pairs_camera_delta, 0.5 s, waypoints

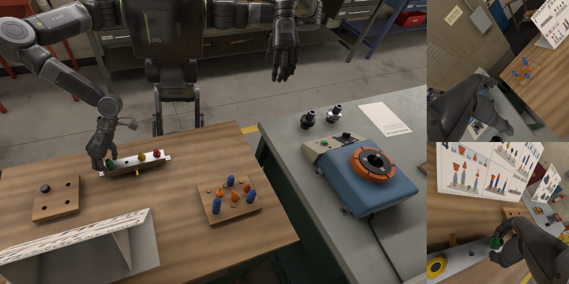R -383 77 860, -6 62 79, -44 69 -57, 34, tips 15 22 124, 24 71 125, 7 71 125, -10 40 66, -21 39 59. L 186 -240 739, -6 62 78, -7 -79 62, 96, tips 15 12 123, 21 -106 124, 4 -106 125, -13 -107 122, -28 -104 102. Base. Camera 1640, 6 -62 -78

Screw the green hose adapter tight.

R: position x=-3 y=+0 z=+0 rotation rx=+2.1 ry=-27.4 rz=-34.8 grip=+1 thumb thumb_x=+0 thumb_y=+0 thumb_z=+0 middle middle_x=+0 middle_y=+0 middle_z=+0 ring ring_x=+0 ring_y=+0 ring_z=-1 little little_x=-1 little_y=+0 little_z=-1 | L: position x=-1 y=-1 z=+0 rotation rx=-0.1 ry=+0.0 rz=+0.0
